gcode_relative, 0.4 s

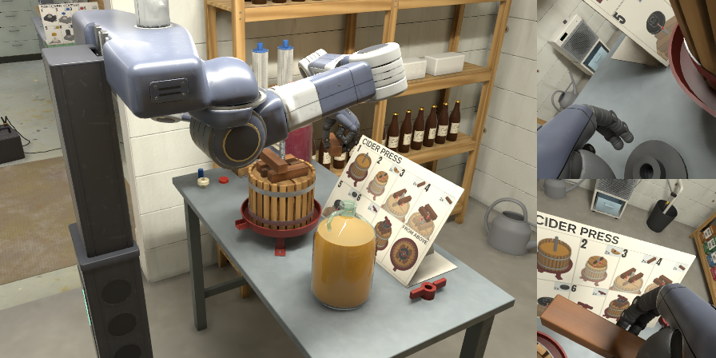R 513 80 1091, -13 21 -97, 89 -40 -21, 25, tips 15 27 124, 24 67 126, 6 67 125, -10 42 56, -22 42 51. L 526 429 816, -3 2 -100, -88 48 4, 56, tips 15 -11 124, 24 -82 125, 7 -83 126, -10 -40 66, -22 -39 60. Base. Camera -205 -901 1604, 41 79 -46, 89 -46 0

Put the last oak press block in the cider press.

T1 G91 G1 X-28.4 Y88.7 Z-15.6 A0.1 B-0.3 C18.5 S10.8
T2 G91 G1 X0.0 Y0.0 Z0.0 A0.0 B0.0 C0.0 S56.5
